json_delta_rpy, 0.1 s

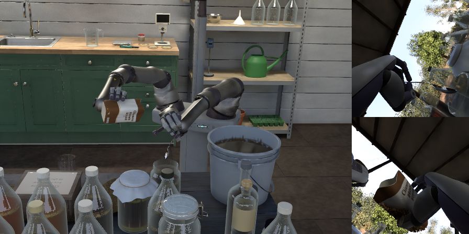R 829 -74 319, 92 38 -11, 4 17 98, 78, tips 18 1 137, 27 97 139, 5 93 138, -16 96 134. L 890 186 266, 66 66 -36, -60 18 -78, 0, tips 18 -41 112, 24 -58 113, 5 -36 101, -11 -28 77. Camera 2185 616 856, -89 -30 -35, -33 94 3

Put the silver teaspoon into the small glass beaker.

{"right": {"position": {"x": -1.5, "y": 0.2, "z": -0.4}, "grip": 0.59}, "left": {"position": {"x": -8.6, "y": -2.4, "z": 3.7}, "rotation": {"roll": -3.3, "pitch": 0.1, "yaw": 1.4}}}
